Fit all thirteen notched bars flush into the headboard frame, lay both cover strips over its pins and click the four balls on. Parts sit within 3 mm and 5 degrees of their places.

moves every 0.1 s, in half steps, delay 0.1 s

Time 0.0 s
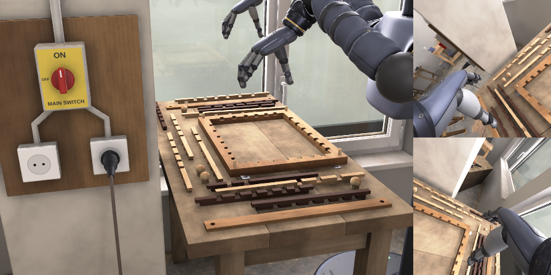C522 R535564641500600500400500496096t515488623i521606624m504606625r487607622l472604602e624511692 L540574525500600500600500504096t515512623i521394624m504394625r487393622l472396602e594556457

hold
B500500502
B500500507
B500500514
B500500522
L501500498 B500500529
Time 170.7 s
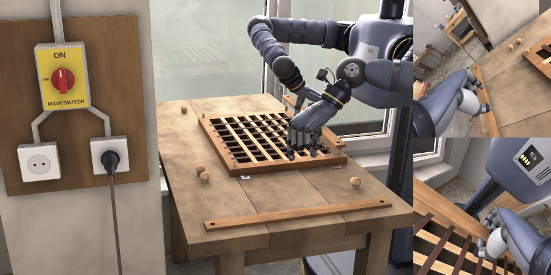C522 R590633618501600502598498518018t517524607i517568608m506545563r490542556l478542551e553565683 L561614506500600500596500528035t515486627i514416628m507457575r490460566l479461560e662567487

Li501484496
hold
hold
hold
hold
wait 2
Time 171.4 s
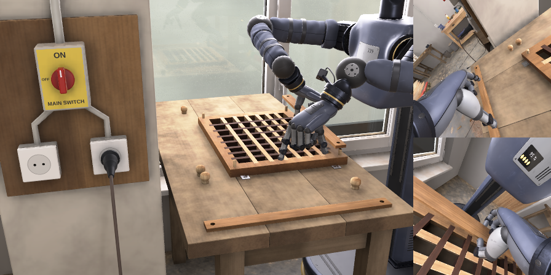C522 R590633618501600502598498518018t517524607i517568608m506545563r490542556l478542551e553565683 L561614506500600500596500528072t515512623i515394624m507457575r490460566l479461560e662567487

R502500501 Lt500497501i500502501
R502508501505500502500 L500506496498512499500t500486502i500515502
R502516501511500505500 L500514491497526501500t500484500i500517498
R503516499511500505500 L500524485499538502500i500514497
R503510499510500502500 L500530480500550500500t500492494i500511487
R502504501508500501500 L500532480500556500500t501491489i501511485
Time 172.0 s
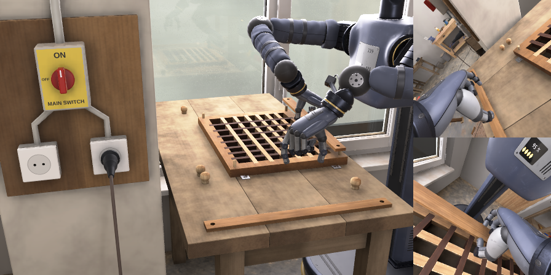C522 R590636618499600509598500518018t517524607i517568608m506545563r490542556l478542551e553565679 L561618503500600499600500505046t515496623i515413622m507457575r490460566l479461560e663569487

R499502502 L500534480502558501500t501489484
R500502500502498501500 L498534479502558501500t500495491
R500500500502496501500 L498534479499558502500t500496492
L498534479499560502500t500498499i500502499m500500499r500500499
R500500500502498501500 L499534482500560500500t500495499i500504499m500500497r500500497l500499498
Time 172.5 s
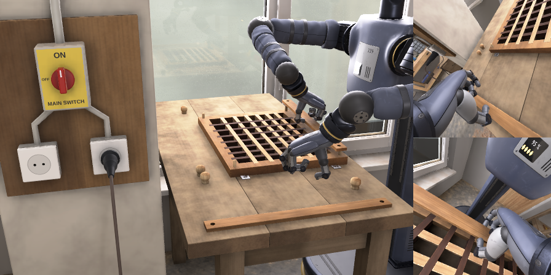C522 R590636619498599513598500520018t517524607i517568608m506545563r490542556l478542551e553565677 L561628497500600500588500452030t516485608i516423608m507457575r490460566l479461560e660569487

L499534482500560500500t500499499i499500500m499500500r499500500l500499500
R500498500503498499500 L498534479500558500500i500498500r500500501l500500501
R500498500503496499500 L498534479499558502500l500501501
L497534481499556502500i500499500
R500500500500498500500t499505497r500501500 L498528484500550500500
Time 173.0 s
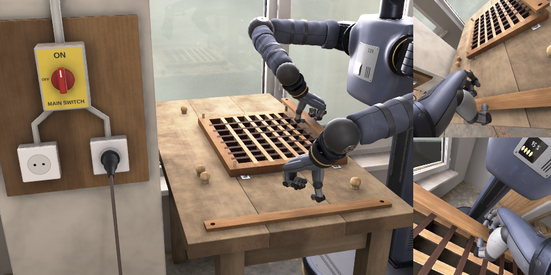C522 R590636619497599514598499522018t517524607i517568608m506545563r490542556l478542551e553565675 L560638492499600501549501413028t516483607i516423607m506457574r490460566l479461560e644569488

L499522488500542500500
R502500501502500501500 L500520491500528500500
R502500501502502501500 L501518494500516500500
Re501494498 L502510496500508500500
R500500500500504500500
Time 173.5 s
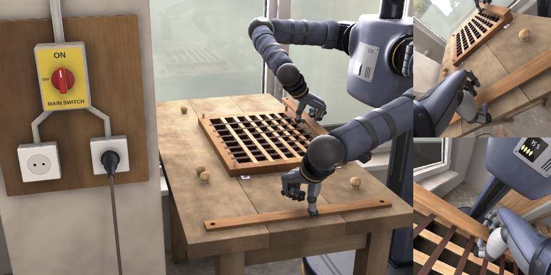C522 R590637619497599515598499522018t516524607i517569608m506545563r490543556l478542551e553565675 L560644489499600502522502402028t516483607i516423608m506457574r490460566l479461560e631573492

hold
R500498500500504500500
R500498500500500500500
R500500500
hold
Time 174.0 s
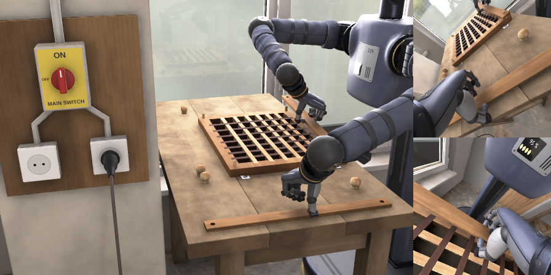C522 R590636618497599515598499520018t516524606i517569608m506545563r490543556l478542551e553565675 L560644489499600502521502402028t516483607i516423608m506457574r490460566l479461560e630573492

hold
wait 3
R501504503494500499500 L500508500
R499508502489500500500 L500516500
R499512502490500498500 L499520502
R499512502490500498500 L499520502
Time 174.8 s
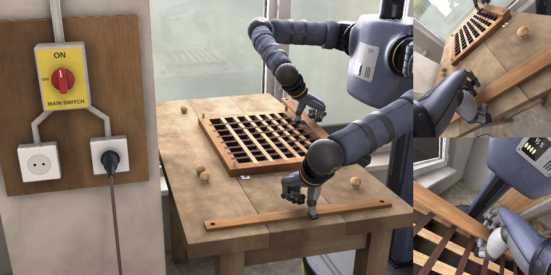C522 R590638618498599510598500520018t516524606i517569608m506545563r490543556l478542551e553566677 L560646489500600502521502402028t516483607i516423608m506457574r490460566l479461560e630574492

R501510503492500499500 L500518500
R502508501 L500514500
R500508500496500498500
R497506501494498499500
R499506502494498499500e500500509
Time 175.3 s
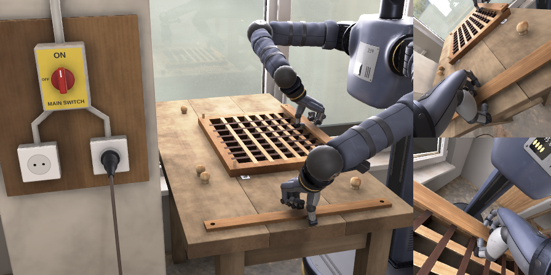C522 R590641619500600504598500520018t516524606i517569608m506545563r490543556l478542551e553569680 L560649489499600501521502402028t516483607i516423608m506457574r490460566l479461560e629576492

R502508501495500498500e500502511
R502508501492500499500e500504515
R500508500492500499500
hold
R500500500498500499500
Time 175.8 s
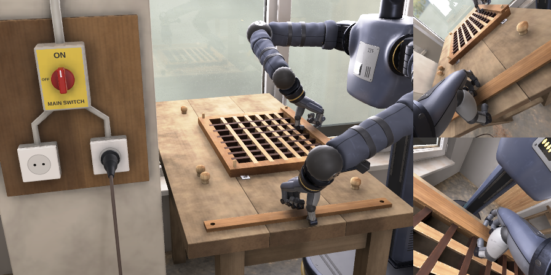C522 R590643618501600498598500520018t516524606i517569608m506545563r490543556l478542551e553570683 L560649489499600501521501402028t516483607i516423608m506457574r490460566l479461560e629576492

R500500500
Lt499500500
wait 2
Rt500502499i501496499 Lt500495500i500505500
Rt499500500i500499500
Rt500498500i500501500 Lt501495500i501505500
Rt500497500i500503500 Li501505500
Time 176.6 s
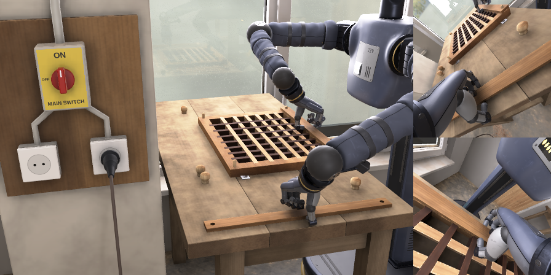C522 R590643618501600498598499520018t516524607i517569608m506545563r490543556l478542551e553570683 L560649489499600501521502402024t516480606i516426608m506457574r490460566l479461560e629576492

Rt500496501i500504500 Lt501498500i501505500
Rt499493501i499508500m500499503r500499502l500499501 Li500505500
Rt499495500i499506500m500499507r500500504l501497503 Lt500498500i499499500
Rm500498507r500499504l501498505 Lt500499500i500501500
Rm500499507r500497504l500499504 Lt500497499i500503499m501500498r500500498l500499498
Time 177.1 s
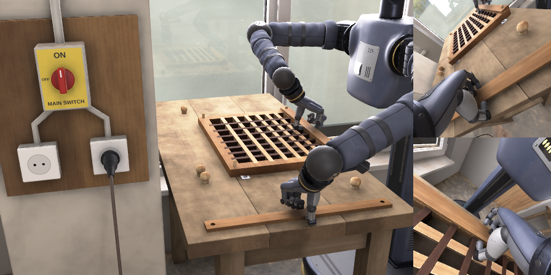C522 R591643619501600498598500520028t515517607i516576608m506544565r490542558l478541552e553570683 L560649489499600502521502402019t517478606i517431608m506457574r490460566l479461560e629576492

Rt501500500m500500505r500497504l500500502 Lt500495499i501507498m501500497r500500497l501500497
R500490500r500498504l500500503 Ll501499497
R500474500m500501502r500500502 L500502500t500494499i501507498m500500497r500500497l501499497
R494458508500508500500m500500501r500500502l500500503 Lm500500497r500500497
R484448521500524500500 Lm500500497l500500498
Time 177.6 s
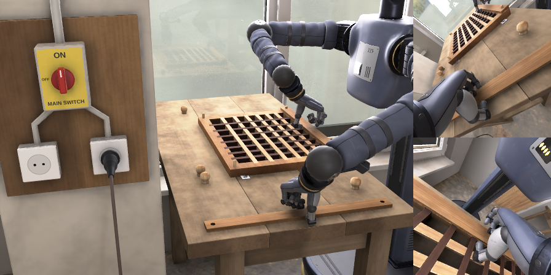C522 R590640618501600497598500520029t516516607i516577608m506544573r490539564l479539557e553569684 L560649489500600502521502402017t516477606i517432607m507457571r491460563l479460556e629576492

R472454533500538500500r500500502e513470578 Lm500500497r500500497l500500498
R462472544500548500500r500501501e521476590
R458486549500554500500l501500501e528486598 L500492500m500500497r499500497l500499498
R459490552501556498500e535492602 L500472500
R460488550503556499500 L497442507500498500500t501494498m500500497r500499498l500499498
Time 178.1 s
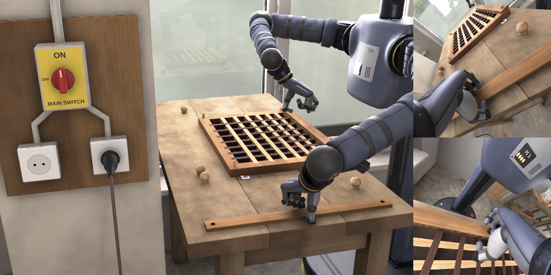C522 R582630628500600497599500483029t516516607i516577608m506543574r490540566l478539559e558562706 L560649489500600501521502402017t516476607i517432608m507456567r490460559l479460553e629576492

R460488550502556501500 L494416519500494500500
R462490551500556500500 L485408539500484500500
R459488552500556500500e556494580 L470418566500474500500m500499498r499499499l500499499
R457488551502556501500e557494572 L461436586500466500500e520470496
R460490550502556501500e558500566 L456456597500462500500e513472499
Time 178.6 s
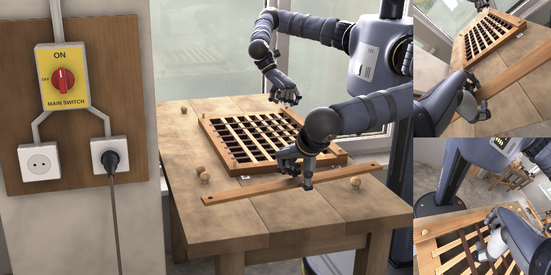C522 R571627642499600498575500434029t516516607i516577608m506543574r490540566l479539560e571562730 L556629498500600501533501405017t517476607i517432608m507456564r490459557l478459551e635568490

R460490550500556500500e559502559 L455470605500458500500m500499500r500498499e501478503
R458488549500556500500 L453482608500458500500e489478506
R457488551500554500500 L453490608502458501500e475474511
R459490552500554500500 L451496608502456501500
R460490550502556501500 L451498608502456501500
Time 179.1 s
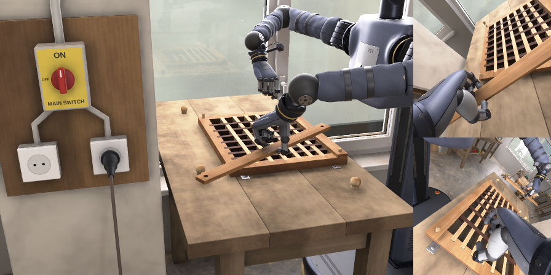C522 R559624656499600499530500405029t516516607i516577608m506543574r490540566l479539560e587563746 L543621526500600501566501425018t517476607i517432608m507455563r490457556l478458551e634561492

R458488549502556501500 L452500610502456501500
R461488548500554500500 L454500607500458500500e426436552
R462490546500552500500 L454500602500460500500e420436565
R461490548500552500500 L455500600499460502500e421468563
R461490548500554500500 L456502603500458500500e420492565
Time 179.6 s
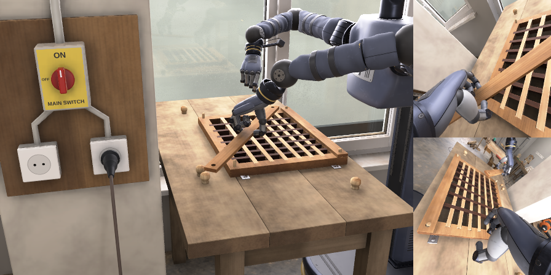C522 R548621670499600500478500403029t516516607i516577608m506543574r490540566l479539560e601566755 L530621556500600501590501457018t517476607i517432608m507455563r490457556l478458551e616547503

R461488548502556501500 L452502606502456501500
R460488550502556501500 L450500607501454503500
R457488551500556500500 L451502608501456503500e419494606
R457488551500556500500 L455510605502458501500e427500614
R460488550500556500500 L461524592502462501500e438520604
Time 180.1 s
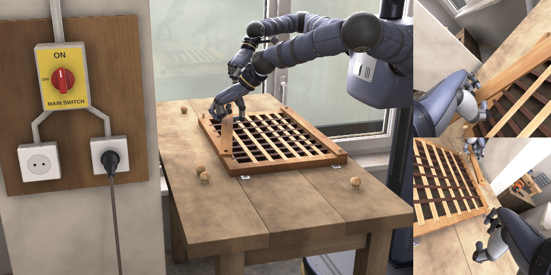C522 R536618684499600500431500428029t516516607i516577608m506543574r490540566l479539560e608570758 L517621585498600501600502496018t517476607i517432608m507455563r490457556l478458551e593545527

R461490548500556500500 L470538567501472503500t499494498e452546573
R462488544500554500500 L482546540500484500500e469554541
R465488539500548500500 L493540516500492500500e483548514
R469490534500542500500 L499526502e493536497
R477492527502534501500 L501512498e499518493
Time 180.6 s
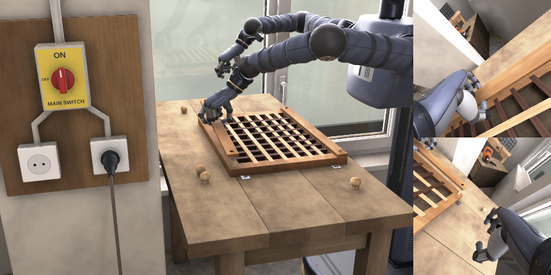C522 R525615697500600500404500471029t516516607i516577608m506543574r490540566l479539560e609569758 L510631602498600501598501518018t516476607i517432608m507455563r490457556l478458551e581555545

R485496518502522501500 L501502498
R493498510500510500500
hold
hold
hold
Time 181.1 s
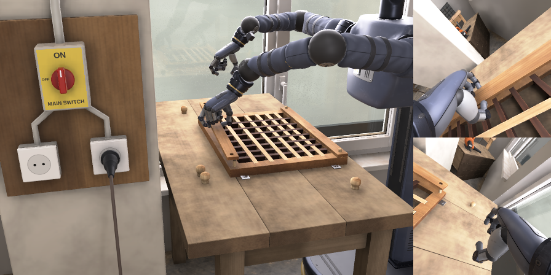C522 R521614702500600500401500489029t516516607i516577608m506543574r490540566l479539560e607568757 L510633601498600501598502519018t516476607i517432608m507455563r490457556l478458551e581558544

hold
hold
R503500499
hold
hold
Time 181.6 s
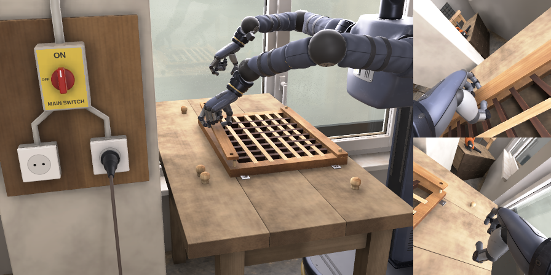C522 R522614702500600500401500489029t516516607i516577608m506543574r490540566l479539560e607568757 L510633601498600501598502519018t516476607i517432608m507455563r490457556l478458551e581558544

L502506501508500501500
L503514499514500504500
L503514497512500503500
L501510498510500502500
L500506500508500501500
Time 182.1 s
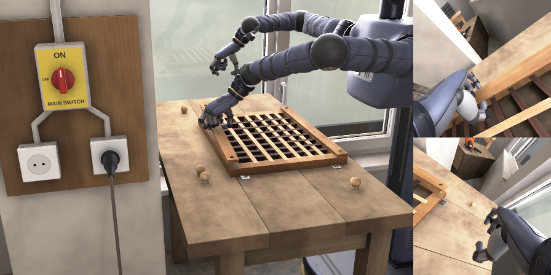C522 R522614701500600500401500489029t516516607i516577608m506543574r490540566l479539560e607568757 L510635601496600508598502519018t516476607i517432608m507455563r490457556l478458551e582560540

R500500500 L500502500504498500500
hold
L502500501502498501500
L502500501502498501500
L500498500502496501500
